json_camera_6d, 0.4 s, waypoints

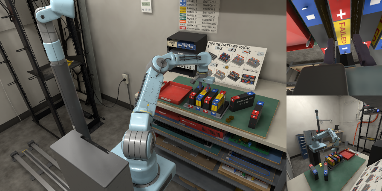R 368 -48 1304, 9 84 53, 80 26 -55, 37. Base. Camera 836, -9 -84 -54
{"arm": {"position": [0.368, -0.048, 1.304], "rotation": [0.599, -0.475, 0.645, 0.796, 0.261, -0.546], "gripper": 0.037}, "base": [0.000, 0.000, 0.000]}

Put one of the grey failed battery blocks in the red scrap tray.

{"arm": {"position": [0.373, -0.021, 1.320], "rotation": [0.598, -0.475, 0.645, 0.796, 0.261, -0.546], "gripper": 0.037}, "base": [0.000, 0.000, 0.000]}
